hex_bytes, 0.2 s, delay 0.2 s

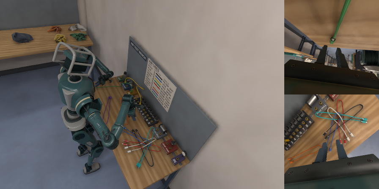R 76 1056 804, 30 95 -1, -3 0 -100, 27. L -331 1292 1382, -70 71 -8, 11 -1 -99, 27. Base. Camera 1344, 9 70 71, 99 -13 0

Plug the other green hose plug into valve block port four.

800800800800800800C1B85F7FE871800800800C14800800800
